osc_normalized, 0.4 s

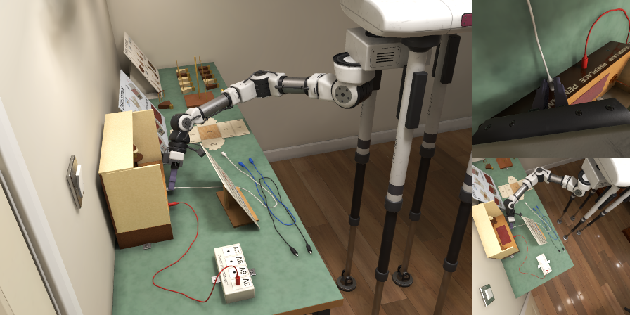R 872 52 851, 26 51 -82, -12 86 49, 12. Base. Camera 696 1276 1680, -4 -86 -52, -99 9 -7

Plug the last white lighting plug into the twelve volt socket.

[-0.013, -0.022, 0.028, 0.001, 0.006, 0.000, 0.59, 0.000, 0.000, 0.000]
